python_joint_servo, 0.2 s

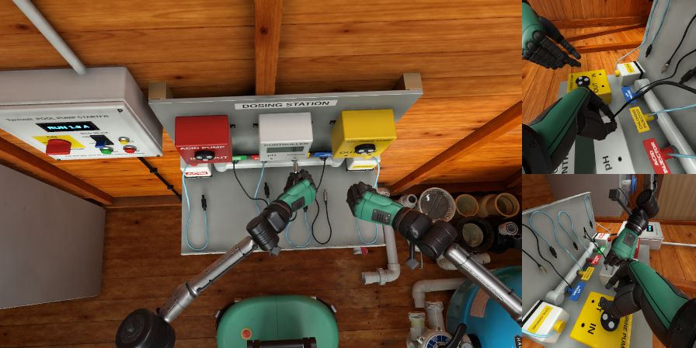R joints 56 70 -69 112 82 -25 -71, 524 -186 258, 76 0 -65, 0 100 0, 10, tips 15 29 124, 15 65 125, 6 43 74, -10 40 66, -22 39 60. L joints 44 25 -62 91 21 -32 -33, 581 -38 201, 82 2 -57, -9 99 -8, 0, tips 15 -35 124, 17 -54 125, 7 -44 67, -10 -42 59, -21 -41 54. Torso joints 427. Camera 333 77 1156, 26 -2 -97, -4 -100 1
right.servo_j([0.980, 1.213, -1.211, 1.961, 1.423, -0.433, -1.231])
right.gripper.move(0.010)
right.move_thumb(0.015, 0.029, 0.124)
right.move_index(0.015, 0.065, 0.125)
right.move_middle(0.006, 0.043, 0.074)
right.move_ring(-0.010, 0.040, 0.066)
right.move_little(-0.022, 0.039, 0.060)
left.servo_j([0.768, 0.429, -1.089, 1.593, 0.370, -0.552, -0.573])
left.gripper.move(0.000)
left.move_thumb(0.015, -0.035, 0.124)
left.move_index(0.017, -0.054, 0.125)
left.move_middle(0.007, -0.044, 0.067)
left.move_ring(-0.010, -0.042, 0.059)
left.move_little(-0.021, -0.041, 0.054)
torso.move(0.427)

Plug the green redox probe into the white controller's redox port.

right.servo_j([0.979, 1.214, -1.211, 1.961, 1.425, -0.432, -1.233])
right.gripper.move(0.011)
right.move_index(0.015, 0.065, 0.126)
right.move_little(-0.021, 0.039, 0.060)
left.servo_j([0.776, 0.424, -1.092, 1.579, 0.377, -0.546, -0.578])
left.move_thumb(0.015, -0.041, 0.123)
left.move_index(0.017, -0.049, 0.124)
left.move_ring(-0.010, -0.041, 0.060)
